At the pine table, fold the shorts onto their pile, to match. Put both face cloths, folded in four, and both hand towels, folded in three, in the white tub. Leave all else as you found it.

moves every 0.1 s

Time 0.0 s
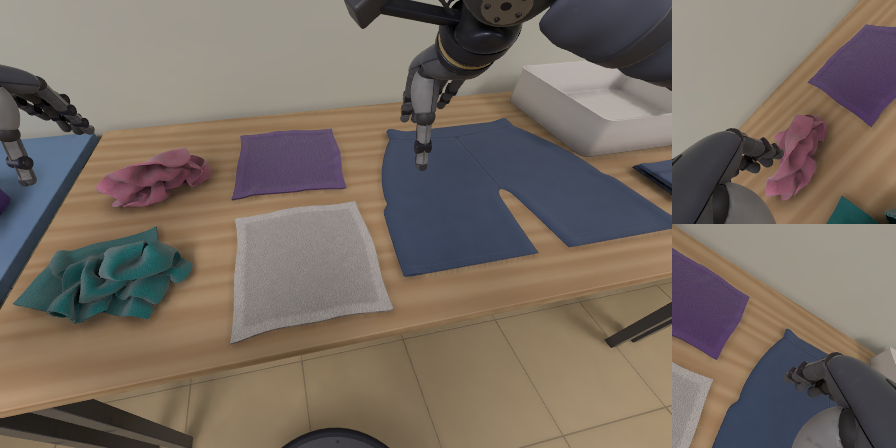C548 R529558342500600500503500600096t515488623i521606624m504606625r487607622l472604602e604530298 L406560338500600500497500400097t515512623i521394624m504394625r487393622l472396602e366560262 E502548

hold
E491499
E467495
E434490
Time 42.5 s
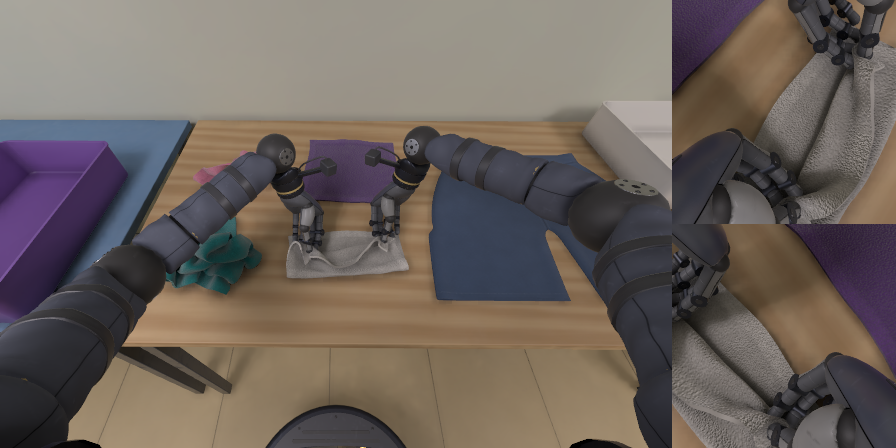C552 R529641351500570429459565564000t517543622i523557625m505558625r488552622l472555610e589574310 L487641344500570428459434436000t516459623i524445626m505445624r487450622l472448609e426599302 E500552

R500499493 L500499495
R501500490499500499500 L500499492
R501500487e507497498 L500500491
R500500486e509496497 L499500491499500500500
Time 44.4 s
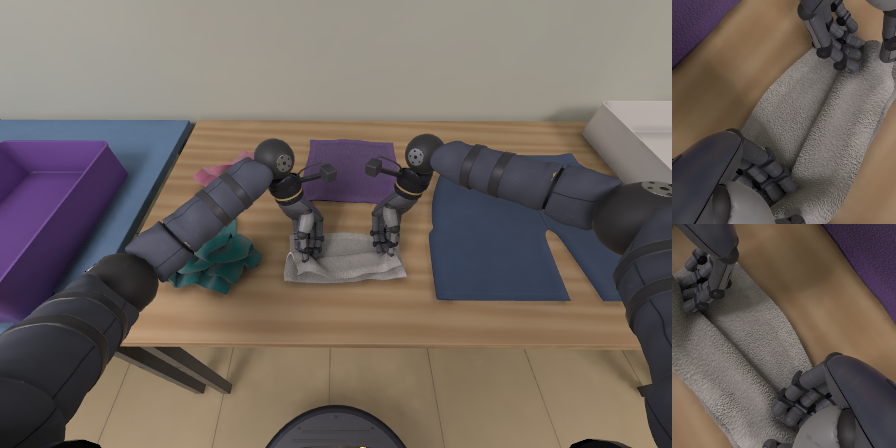C552 R529640343500569428459566563021t515528625i521565625m504564625r488564621l472566610e595572307 L487640338500569428459434437022t515471625i520435625m504435625r487436622l472434609e423601300 E500552

R500499500 Ll500498500
Lm500501500
hold
R500500501t500498500i500502500m501503500r500502500l500502500 L500500500t500501500i500499500m500499500r500498500l500498500
R501499504502500500500 L499499504503500499500
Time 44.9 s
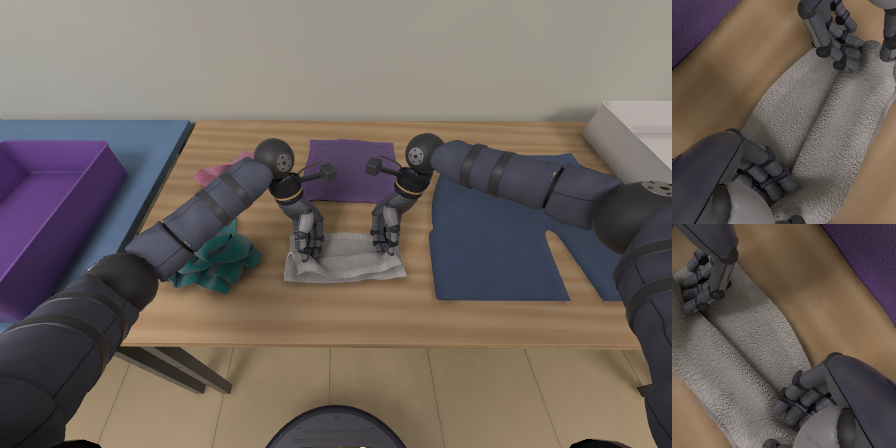C552 R529640343500569428459566563021t515529624i521565625m504564626r488565622l472567610e595572307 L487640338500569428459434437022t515471625i521435626m504435625r487435622l473433609e423601300 E500552

R502498508505500500500t500497500i500503500m501505500r500503500l500503500 L497498508505500499500t500503500i500497500m500496500r500496500l500496500
R503496512508500500500t500497500i500503500m500505500r500504500l500504500 L495496512508500500500t500504500i500497500m500496500
R504495514510500500500t500497500i500503500 L495495515510500500500i500497500r500497500l500497500
R505495514511500500500t500495500i500505500m499503500r500505500l500505500 L495494515511500500500t500505500i500495500m500496500r500496500l500496500
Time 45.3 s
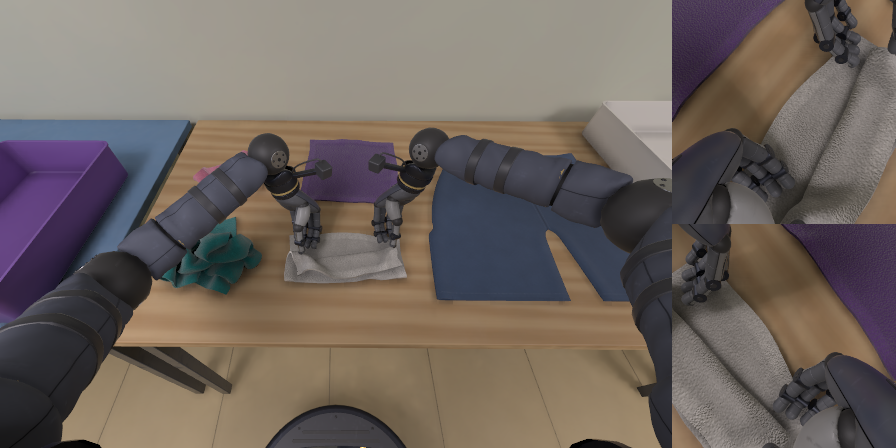C552 R530639348500577436459559570029t515525624i521568625m505570625r488569622l472571610e597571307 L485639344500577436459441430029t515475625i521432626m504431625r487431622l472429609e421600300 E500552

R505494514510500500500r500503500 L495494515511500500500t500503500i500497500r500497500l500497500
R504493514510500500500t500495500i500505500m500504500r500504500l500505500 L495493515510500500500t500505500i500495500m500495500r500495500l500495500
R504493514510499501500i500503500m500503500 L495492515510500500500t500503500i500497500m500497500r500497500l500497500
R505492513510499501500t500495500i500504500m500504500r500504500l500504500 L495492514510500499500t500505500i500495500m500496500r500496500l500495500
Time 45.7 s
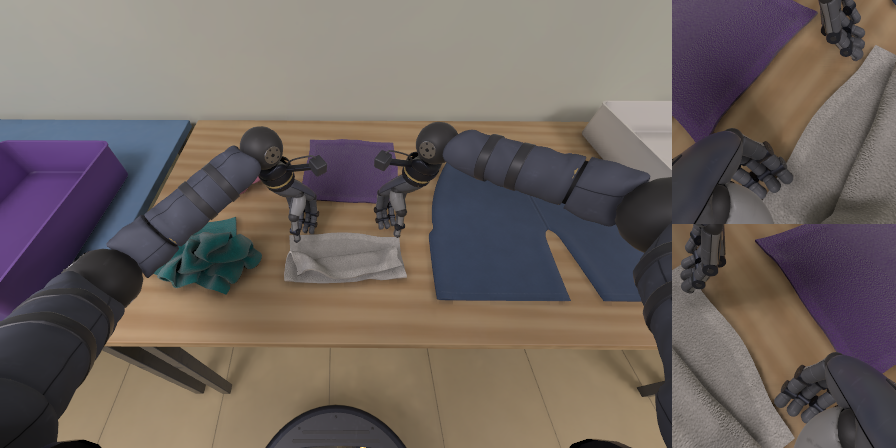C552 R533636355500587450458546579040t515520624i521574626m504574626r488574622l472577610e600569306 L483636352500587450459455421040t515480625i521426626m504426625r487425622l472423609e418598300 E500552

R505491512510499500500 L496491513510501499500t500503500i500498500l500497500e492494500
R504490512510500500500t500496500i500504500m500504500r500504500l500504500 L496491513510501500500t500505500i500496500m500496500r500496500l500496500
R505490511510500500500r500503500 L495490513510501500500t501503500
R505489510510499501500t500496500i500504500m500504500r500505500l500504499 L495489513509501500500t501504500i500495500m500496500r500495500l500496500
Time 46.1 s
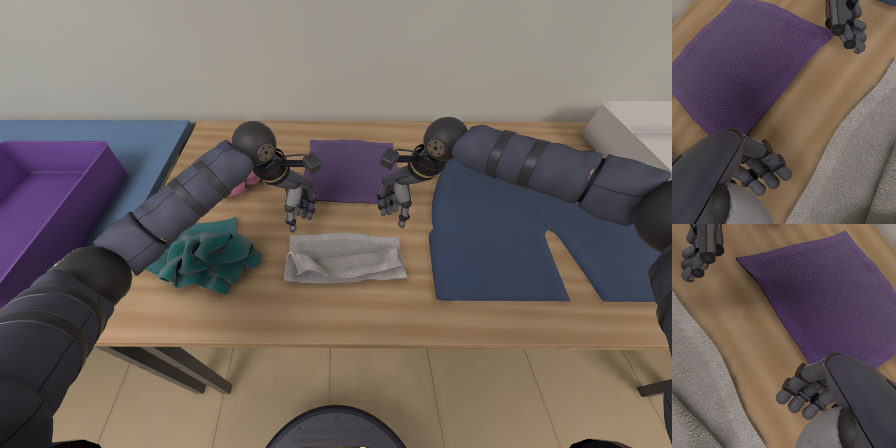C552 R535632361500593464458533584048t515516624i521579626m504579626r488579622l472581610e603567304 L481632358500593464457467416049t515485625i521422626m504422625r487421622l472419609e415596300 E500552

R505488511510499501500r500503500 L495488514509500500500i500497500r500497500
R505488510509499500500t500495500i500504500m500504500r500504500l500504500 L495487513510500499500t500505500i500496500m500496500r500496500l500496500
R505488509509499500500 L496488511510501499500t500503500
R504490507508500500500t500497500i500503500m500503500r500503500l501502500e507493496 L496490508508501500500t500503500i500497500m500497500r500497500l500497500
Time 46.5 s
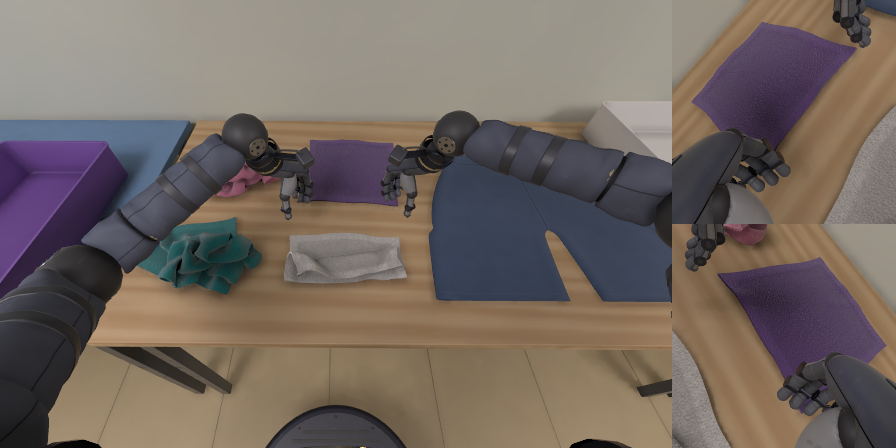C552 R537628365500597475456522587057t514511624i521582626m504582626r488583622l472586609e606565302 L479628363501597476457478413057t515489625i521418626m504418625r487417622l472415609e412595300 E500552

R503493504505500500500l501501500 L497493506505500500500t500502500
R501496502 L499496504
R500499501501500500500 L500499501501500500500
R500500500
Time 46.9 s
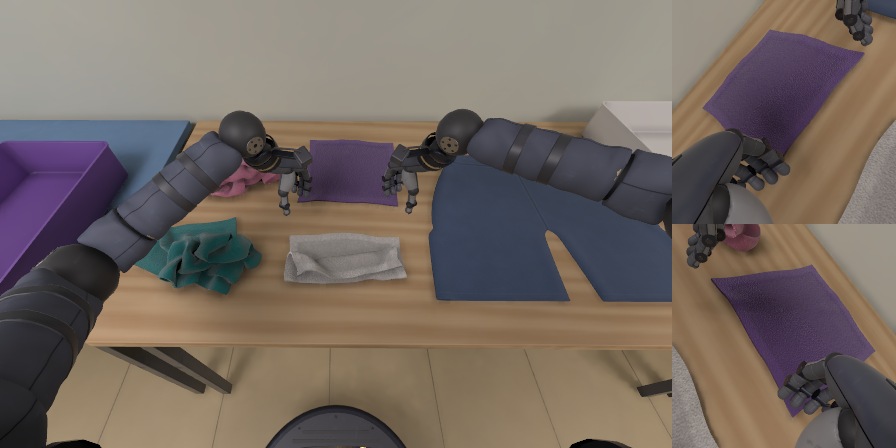C552 R537626367500598480456518588059t514510624i521584626m504584626r488584622l473587609e607563301 L478626365500598480456483412060t515491625i521416626m504416625r487416622l472413609e411594300 E500552

hold
hold
hold
L502497495503500499500t500501500i500499500m500498500r500498500l500499500
L503494490506500498500t500504500i500496500m500496500r500496500l501500500
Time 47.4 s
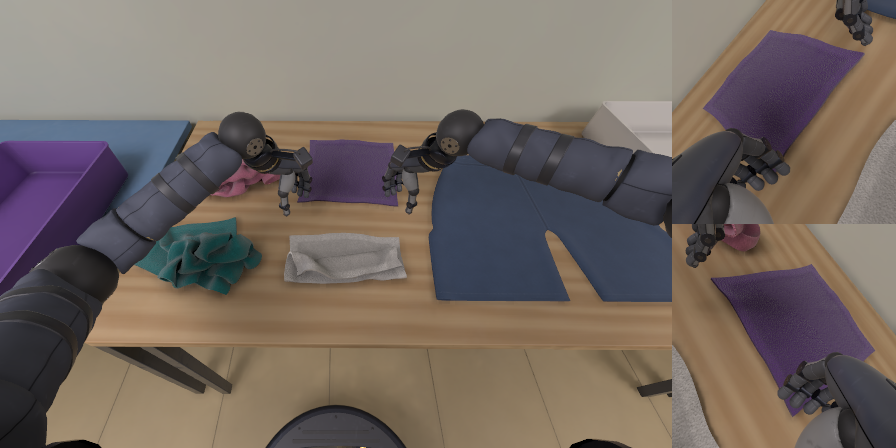C552 R537626366500598480457518588060t514510624i521584626m504584626r488584622l473587609e607563301 L479625364501598482456484411060t515491625i521416626m504416625r487415622l472412609e411595299 E500552

L504492484510500497500l501500500
L505491480513499496500t500504500i500496500m500496500r500496500l501498500
L507492477513499496500t500503500i500497500m500497500
L507494477513500496500t500504500i500496500m500496500r500496500l500496499
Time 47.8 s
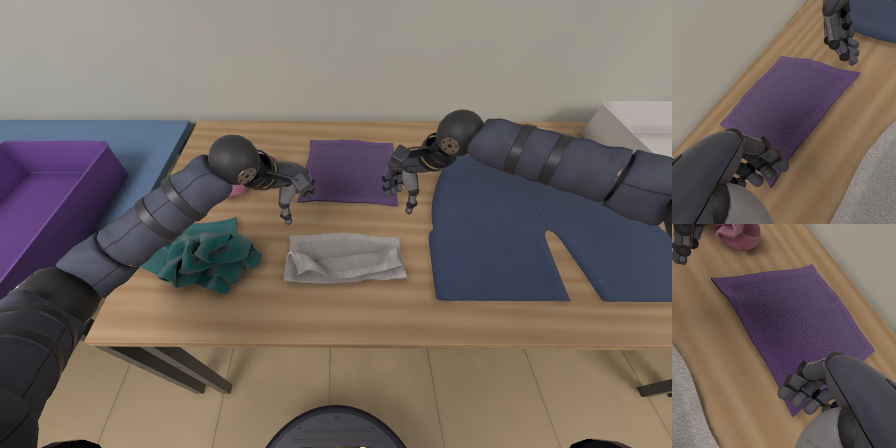C552 R537626367500598480457518588060t514510624i521584626m504584626r488584622l473587609e608563301 L481622357506600499457502410070t515495625i521411626m504411625r487410622l473410609e404599292 E500552

L507496478513500496500t500504500m500497500l499495498
L507498478513500495500t500505500i500496500m500495500r500495500l499494498
L507499478513499495500
L507499478513499496500t500504500i500496500m500496500r500496500l500495498
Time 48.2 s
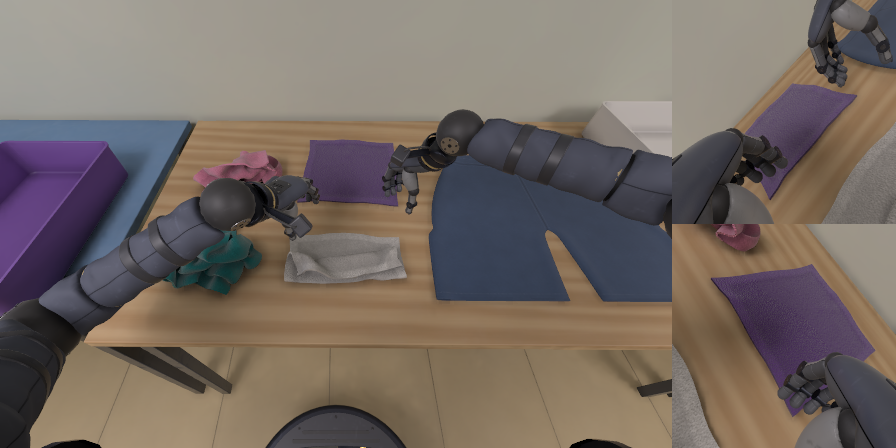C552 R537626367500598480457518588060t514510624i521584626m504584626r488584622l473587609e607563301 L484621348513597520458523412080t515501625i521406626m504406625r487405622l472406607e400604282 E500552

L507500478514500496500
L507502477514500496500t500503500i500497500m500497500r500497500l500497499e493514475
L507505475513500495500e495515471
L508508474512500494500t500502500i500498500m500498500l500498499e497518465
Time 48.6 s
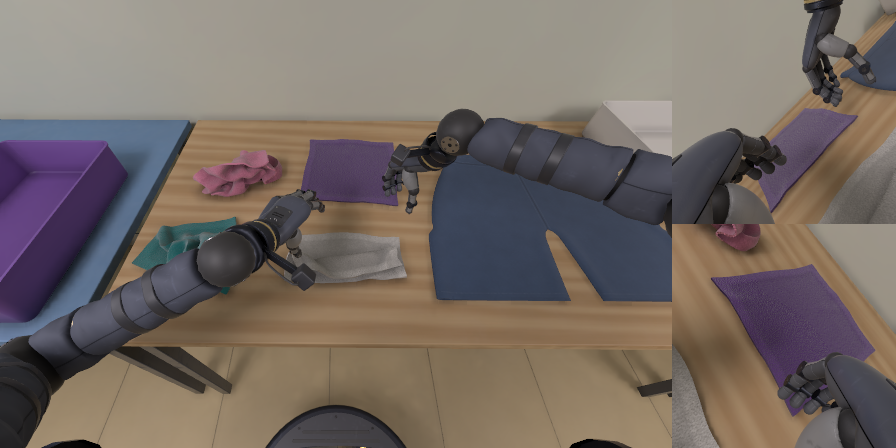C552 R537626367500598480456518588060t514510624i521584626m504584626r488584622l473587609e607563301 L487620340518591537460541418087t515504625i521403626m503403626r487402622l472403606e397611271 E500552

L508513474512500494500e500519458
L508518476513500494500m501499500r500499500e502519455
R500500500 L508521483512500494500e505517459
L507522492509500496500m500499500e508514468
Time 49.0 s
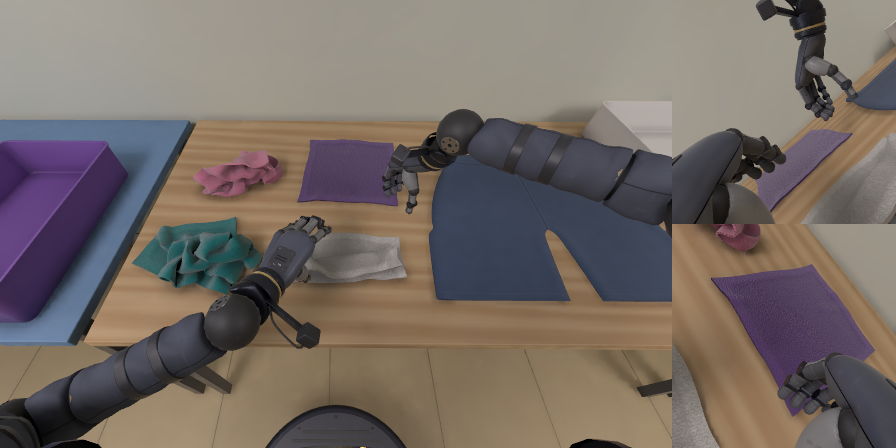C552 R537626367500598480457518588060t514510624i521584626m504584626r488584622l473587609e607563302 L492627330527580554466561428090t515506625i521401626m504401626r487401622l473402605e398619253 E500552

L506519502505500498500e509509484
L504516508
L502509507
hold
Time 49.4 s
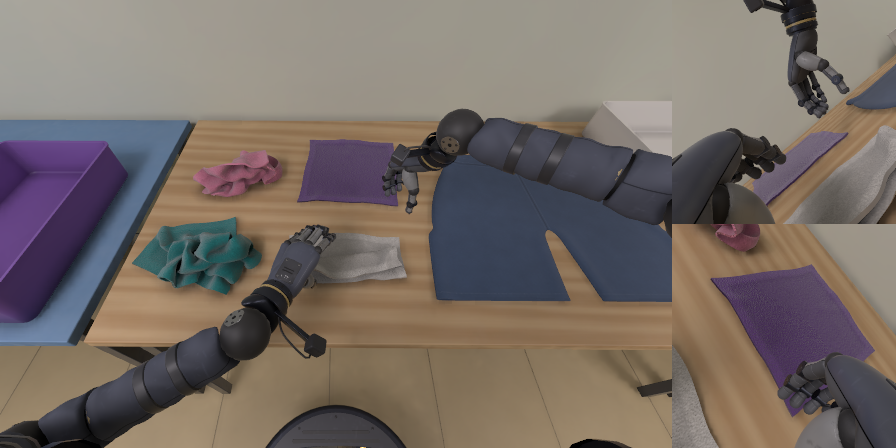C552 R537626367500598480457518588060t514510624i521584626m504584626r488584622l473587609e607563301 L494634331528577558467564431090t515506625i521401626m504401626r487401622l473402605e401621249 E500552

hold
L500500500
L500500501
L500501504
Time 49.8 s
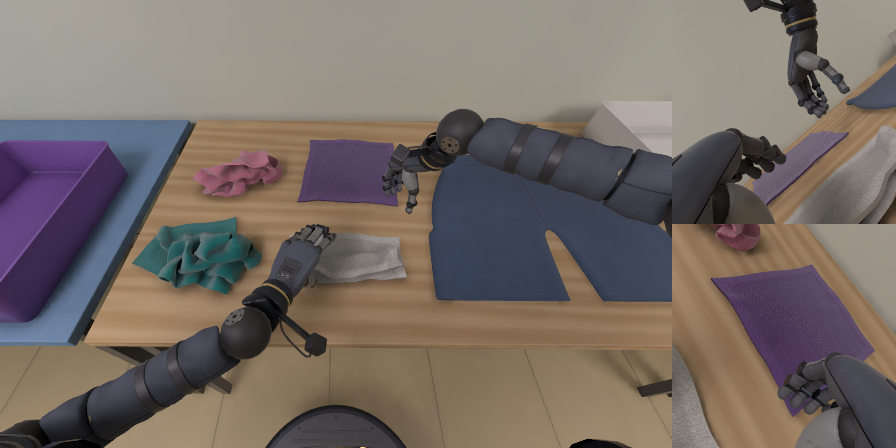C552 R537626367500598480457518588060t514510624i521584626m504584626r488584622l473587609e607563301 L494634332528577558467564431090t515506625i521401626m504401626r487401622l473402605e401622249 E500552

L500501508
L500501512
L500501515
L500501516
